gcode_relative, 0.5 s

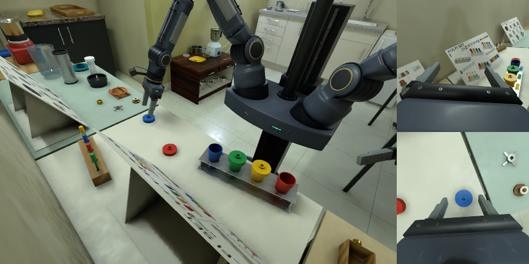R 450 -408 865, 31 -11 -95, -31 -95 1, 75. L 435 340 1079, 82 -57 -7, -56 -75 -35, 110. Base. Camera 830 218 1329, -58 -50 -64, -68 73 5

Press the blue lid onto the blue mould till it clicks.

T1 G91 G1 X-0.1 Y-1.5 Z-21.3
